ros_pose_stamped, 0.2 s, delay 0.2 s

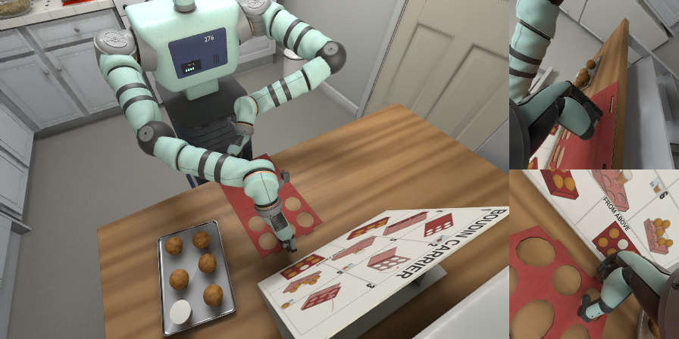R 693 -55 18, -11 0 -99, 99 0 -11, 31, tips 13 9 91, 13 70 91, 5 36 63. L 423 -50 22, 31 -14 -94, -55 79 -29, 0, tips 18 -37 68, 14 -40 105, 6 -36 62. Base. Camera 890 -211 629, -56 27 -78, 49 87 -5
right_pose: {position: {x: 0.6929, y: -0.0546, z: 0.0178}, orientation: {x: -0.705, y: -0.707, z: 0.038, w: 0.038}}
right_gripper: {position: 0.0314}
right_thumb: {thumb_x: 0.0127, thumb_y: 0.0089, thumb_z: 0.0909}
right_index: {index_x: 0.0127, index_y: 0.0695, index_z: 0.0915}
right_middle: {middle_x: 0.0051, middle_y: 0.0363, middle_z: 0.0626}
left_pose: {position: {x: 0.4227, y: -0.0498, z: 0.0216}, orientation: {x: -0.307, y: 0.936, z: -0.113, w: 0.126}}
left_gripper: {position: 0.0000}
left_thumb: {thumb_x: 0.0177, thumb_y: -0.0373, thumb_z: 0.0675}
left_index: {index_x: 0.0144, index_y: -0.0403, index_z: 0.1047}
left_middle: {middle_x: 0.0056, middle_y: -0.0363, middle_z: 0.0621}
base: {forward: 0.0000, left: 0.0000, turn_left: 0.000}

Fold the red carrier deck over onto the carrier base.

right_pose: {position: {x: 0.6920, y: -0.0544, z: 0.0113}, orientation: {x: -0.705, y: -0.707, z: 0.037, w: 0.037}}
right_gripper: {position: 0.0317}
right_thumb: {thumb_x: 0.0123, thumb_y: 0.0089, thumb_z: 0.0910}
right_index: {index_x: 0.0126, index_y: 0.0703, index_z: 0.0922}
right_middle: {middle_x: 0.0051, middle_y: 0.0363, middle_z: 0.0627}
left_pose: {position: {x: 0.4215, y: -0.0495, z: 0.0080}, orientation: {x: -0.311, y: 0.935, z: -0.115, w: 0.124}}
left_thumb: {thumb_x: 0.0179, thumb_y: -0.0374, thumb_z: 0.0675}
left_index: {index_x: 0.0145, index_y: -0.0411, index_z: 0.1049}
left_middle: {middle_x: 0.0052, middle_y: -0.0364, middle_z: 0.0627}
base: {forward: 0.0000, left: 0.0001, turn_left: 0.000}
